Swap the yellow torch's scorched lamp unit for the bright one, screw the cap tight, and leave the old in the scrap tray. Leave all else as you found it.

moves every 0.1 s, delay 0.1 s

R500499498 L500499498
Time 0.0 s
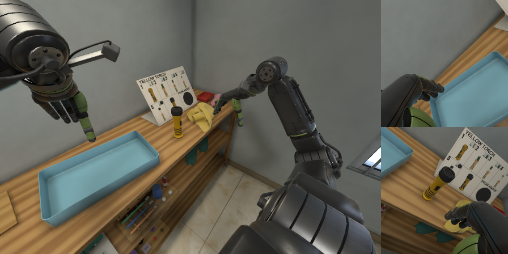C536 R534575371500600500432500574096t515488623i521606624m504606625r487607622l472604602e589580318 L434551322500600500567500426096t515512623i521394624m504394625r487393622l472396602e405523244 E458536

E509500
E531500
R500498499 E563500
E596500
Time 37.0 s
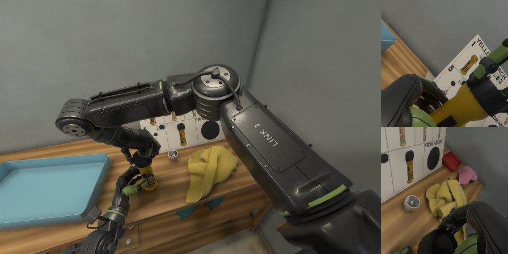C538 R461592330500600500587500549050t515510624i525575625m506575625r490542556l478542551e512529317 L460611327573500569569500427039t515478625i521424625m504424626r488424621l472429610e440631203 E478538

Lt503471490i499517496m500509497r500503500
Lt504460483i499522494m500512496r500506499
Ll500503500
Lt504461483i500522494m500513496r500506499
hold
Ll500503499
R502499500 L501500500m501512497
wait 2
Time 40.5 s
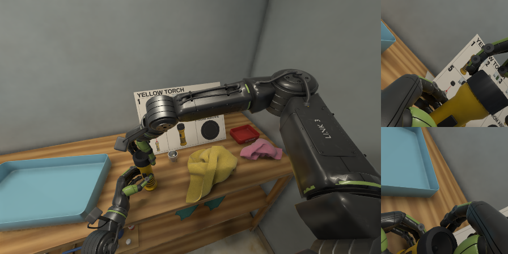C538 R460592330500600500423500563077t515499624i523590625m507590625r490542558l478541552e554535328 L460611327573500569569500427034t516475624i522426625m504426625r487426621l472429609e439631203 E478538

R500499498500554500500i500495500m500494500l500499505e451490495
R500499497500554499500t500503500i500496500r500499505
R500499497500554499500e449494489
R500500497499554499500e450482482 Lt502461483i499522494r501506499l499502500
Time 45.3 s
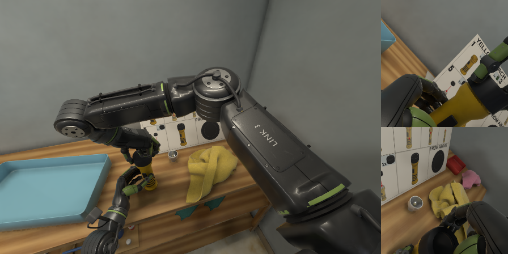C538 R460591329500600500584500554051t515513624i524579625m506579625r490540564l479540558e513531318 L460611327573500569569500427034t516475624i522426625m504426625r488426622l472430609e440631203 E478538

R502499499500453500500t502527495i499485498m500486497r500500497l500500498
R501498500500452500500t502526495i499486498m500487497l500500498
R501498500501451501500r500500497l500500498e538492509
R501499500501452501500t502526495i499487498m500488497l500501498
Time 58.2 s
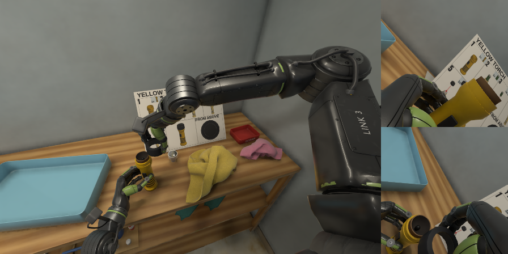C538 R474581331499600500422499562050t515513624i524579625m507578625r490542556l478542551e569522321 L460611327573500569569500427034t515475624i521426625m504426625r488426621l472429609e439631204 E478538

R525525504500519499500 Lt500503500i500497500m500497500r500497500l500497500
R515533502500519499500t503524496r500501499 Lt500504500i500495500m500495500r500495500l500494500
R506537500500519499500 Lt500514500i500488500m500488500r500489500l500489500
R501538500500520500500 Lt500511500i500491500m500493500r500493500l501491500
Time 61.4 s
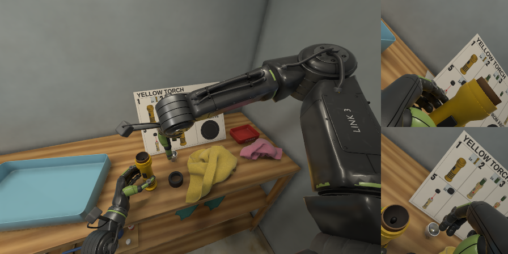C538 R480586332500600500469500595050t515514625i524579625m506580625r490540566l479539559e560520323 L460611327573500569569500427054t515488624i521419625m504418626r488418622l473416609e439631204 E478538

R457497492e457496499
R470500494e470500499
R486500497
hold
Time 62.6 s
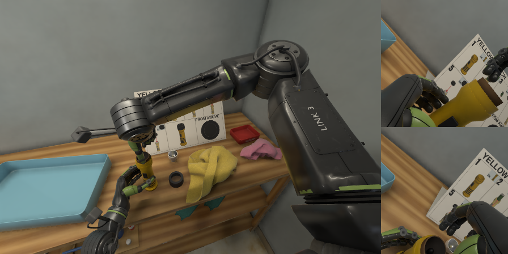C538 R461588329500600500469500595051t515515624i524580625m506580625r490540566l479539560e541520323 L460611327573500569569500427054t515488624i521419625m504418626r488418622l473416609e440631203 E478538

R500502499r500500501
hold
Rt500505500i500495500m500495500
Rt500505500
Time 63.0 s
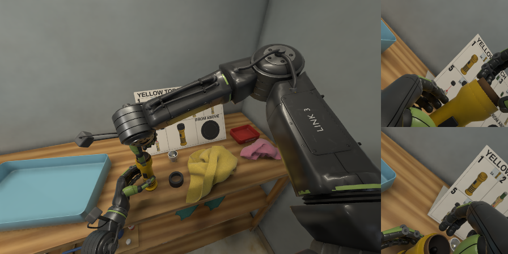C538 R461590329500600500469500595050t515514624i524579625m506579625r490540567l479539560e540522324 L460611327573500569569500427054t515488624i521419625m504418626r488418622l473416609e440631203 E478538

Rt500505500i500495500m500495500
Rt500504500i500495500m500495500
Rt500504500i500495500m500495500
Rt500499500i500495500m500495500
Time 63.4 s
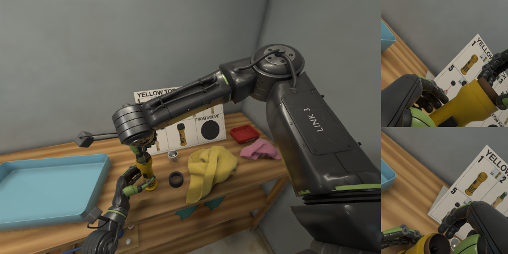C538 R461590329500600500469500595039t515519624i524574625m506574625r490540567l479539560e540522324 L460611327573500569569500427054t515488624i521419625m504418626r488418622l473416609e440631203 E478538

Rt500502500i500499500m500499500r500500499
R501499499t501508499i500498499m500498499r500500498l500500499
Rt501515497i499496499m500497498r500500497l500500497
Rt501516497i499494499m500495498r500500497
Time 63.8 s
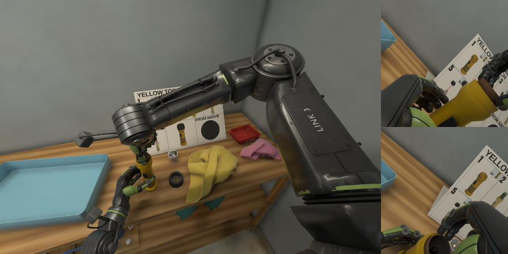C538 R461590329500600500469500595038t515519625i524572625m506571625r490540566l479539559e540522324 L460611327573500569569500427054t515488624i521419625m504418626r488418622l473416609e440631203 E478538

Rt501515497i499492499m500493498r500500497l501500497
R500497499r500500497l501501498
R501487499500501500500r500500497l501501498
R501475499r500500497l500500498
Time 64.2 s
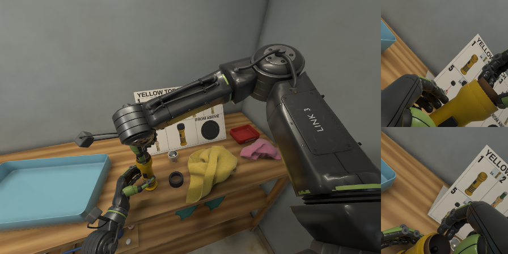C538 R461590329500600500469500595035t515521624i524572626m506572625r490540562l479539556e541521323 L460611327573500569569500427054t515488624i521419625m504418626r488418622l473416609e440631203 E478538

R504470500500502500500e507484493
R509471504r500501497l500500498e511486494
R520481512500502500500e523493498
R532491520500502500500e534501501
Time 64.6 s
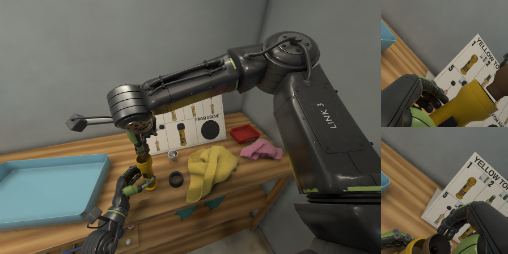C538 R462579330500600500472500596035t515521624i524572626m507571625r490540559l479540554e544516321 L460611327573500569569500427054t515488624i521419625m504418626r488418622l473416609e440631203 E478538

R541498525500502500500i499492498r499501498l500501498e542506501
R544499528500503500500e545507498
R544499528500503500500
R544499527500503500500r500502499l500501499
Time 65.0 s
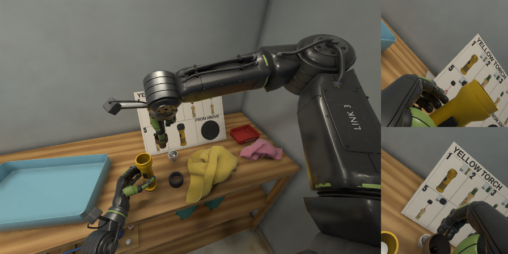C538 R476577339500600500474500597035t515521624i524572625m507571625r490541557l479541552e561518321 L460611327573500569569500427054t515488624i521419625m504418626r488418622l473416609e440631203 E478538

R544500527500503500500
R544501528500503500500e538512490
R543503528501503499500e535511489
R543505527501503499500e533512488
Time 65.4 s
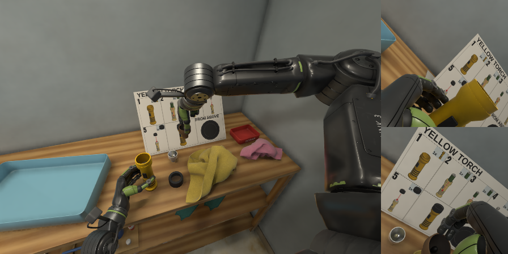C538 R497577353499600500479500598035t515521624i524572625m507571625r490543556l478542551e579523318 L460611327573500569569500427054t515488624i521419625m504418626r488418622l473416609e439631203 E478538

R543507527500503500500
R542508527500503500500
R542510527500503500500
R542512527500503500500
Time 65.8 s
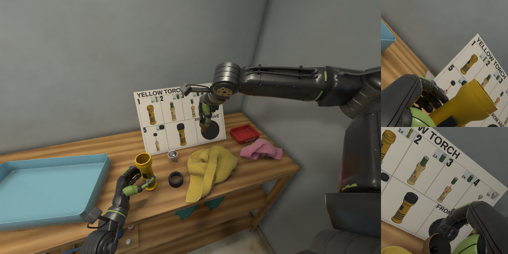C538 R516581365500600500483500599035t515521624i524572625m507571625r490543556l478542550e592530313 L460611327573500569569500427054t515488624i521419625m504418626r488418622l473416609e439631203 E478538

R541514526501503500500e518512489
R540516526501503500500
R540516526501503500500
R540518525500503500500
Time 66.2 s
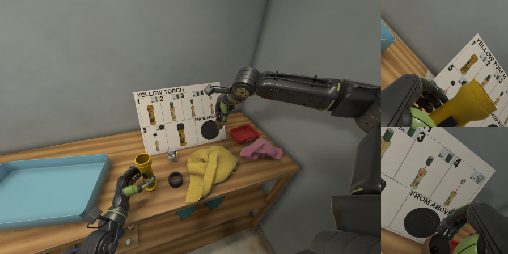C538 R534588377500600500488500599035t515521624i524572625m506571625r490543556l478542550e600536308 L459611327573500569569500427054t515488624i521419625m504418626r488418622l473416609e439631203 E478538

R540518525500503500500
R540518526501503500500
R539517526501503500500
R539517525500503500500e499504502
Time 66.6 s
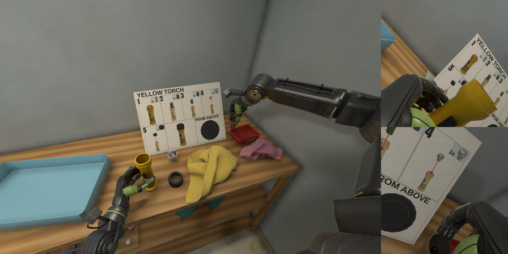C538 R552596389500600500492500600035t515521624i524572625m506571625r490543556l478542550e604541306 L459611327573500569569500427054t515488624i521419625m504418626r488418622l473416609e439631203 E478538

R539517525500503500500
R537516524501503500500
R530514519
R521509513501502500500
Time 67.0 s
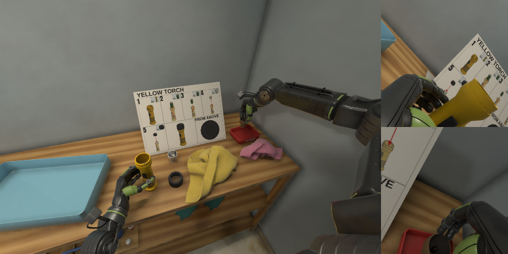C538 R567603399500600499496501600035t515521624i524572625m506571625r490543556l478542550e603544308 L459611327573500569569500427054t515488624i521419625m504418626r488418622l473416609e439631203 E478538

R510503506
hold
R499498499
hold
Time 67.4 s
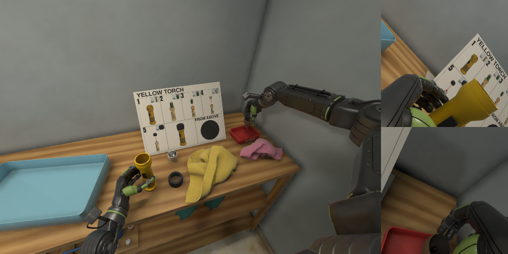C538 R575607404500600500498500600035t515521624i524572625m506571625r490543556l478542550e602545309 L459611327573500569569500427054t515488624i521419625m504418626r488418622l473416609e439631203 E478538

R500500499
R500510499
R499520499
R499523499t503514497
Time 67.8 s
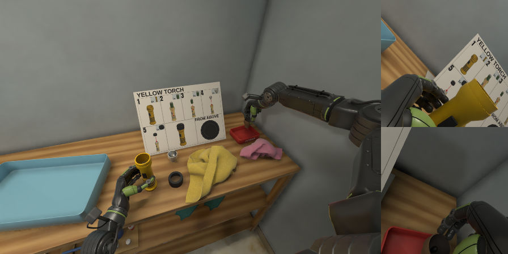C538 R575609404500600500498500600035t515521624i524572625m506571625r490543556l478542550e601546309 L459611327573500569569500427054t515488624i521419625m504418626r488418622l473416609e439631203 E478538

R499521499
R499518499e496504504
R499514499t501511498i499494499m500495499e496502504
R499508499t500504500i500498500m500499500
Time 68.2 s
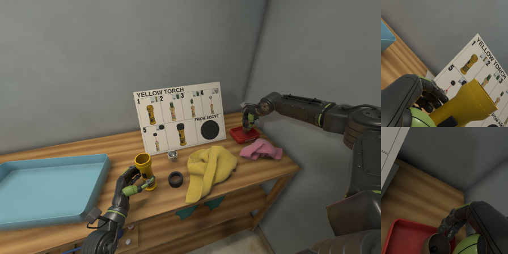C538 R575618404500600500498500600035t516521624i524572625m506571625r490543556l478542550e600548310 L459611327573500569569500427054t515488624i521419625m504418626r488418622l473416609e439631203 E478538

R500504499t499499500i500501500m500501500
Rt499497500i500503500m500503500
Rt500495500i500505500m500505500
Rt500489500i500511500m500513500r500498504l500498504
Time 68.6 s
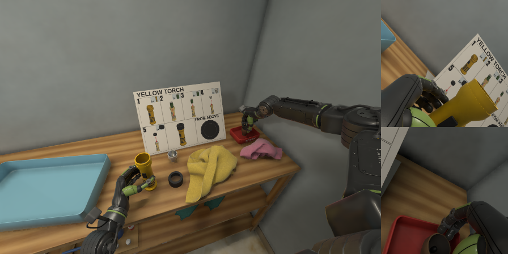C538 R575621404500600500498500600038t516519625i524573625m506572625r490543556l478542550e599549311 L459611327573500569569500427054t515488624i521419625m504418626r488418622l473416609e439631203 E478538

Rt500492500i500509500m500510500r500499503l500499503
Ri499505500m500506500r500498507l501498506
Rr500500504l501499503
Rr500500504l500500502
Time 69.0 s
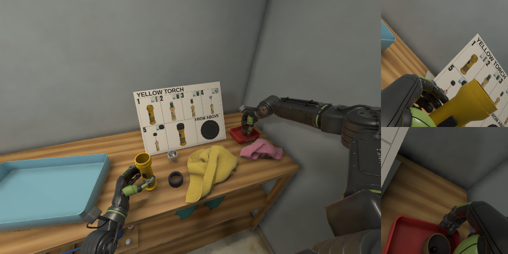C538 R575621404500600500498500600058t516510625i524583626m507584625r490542560l478540554e599549311 L459611327573500569569500427054t515488624i521419625m504418626r488418622l473416609e439631203 E478538

R499497498r500500502l500500502
Rr500500502
Rr500500502
Rr500500502l500500502
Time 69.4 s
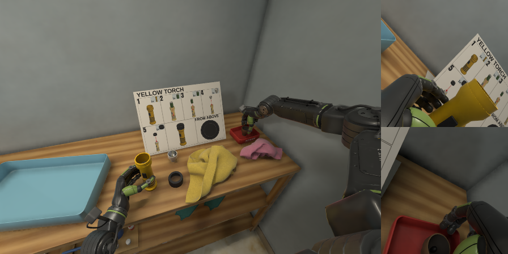C538 R575621404500600500498500600058t515510624i523583626m507583625r490541564l478539558e600548311 L459611327573500569569500427054t515488624i521419625m504418626r488418622l473416609e439631203 E478538

Rr500499501
R499492499500499500500r500499501l501500501
R499481498500496500500
R495474495500495500500
R488473489500494500500
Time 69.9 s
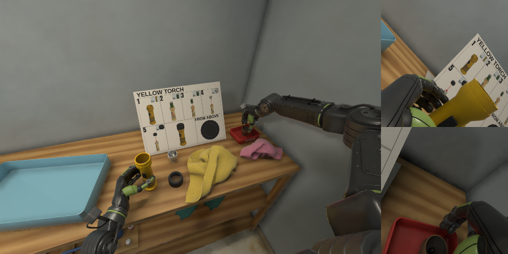C538 R574619404500600500497500600058t515510624i523583626m507583625r490540566l479539559e600548310 L459611327573500569569500427054t515488624i521419625m504418626r488418622l473416609e439631203 E478538

R479475481500493500500
R471478474500491499500
R464480470500490499500e509493490
R461481469500490500500
